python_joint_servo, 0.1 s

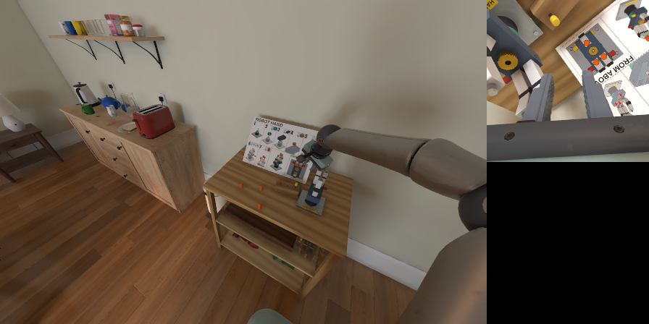R joints 19 35 57 91 -45 47 -98, 632 220 1024, 42 16 -89, 42 84 34, 30. Torso joints 462. Base. Camera 6 193 1485, 67 39 -63, 51 -86 0
arm.servo_j([0.327, 0.618, 1.001, 1.589, -0.788, 0.824, -1.718])
arm.gripper.move(0.030)
torso.move(0.462)
base.move(0.000, 0.000, 0.000)

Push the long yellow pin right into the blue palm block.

arm.servo_j([0.124, 0.647, 0.843, 1.607, -1.008, 0.837, -1.654])
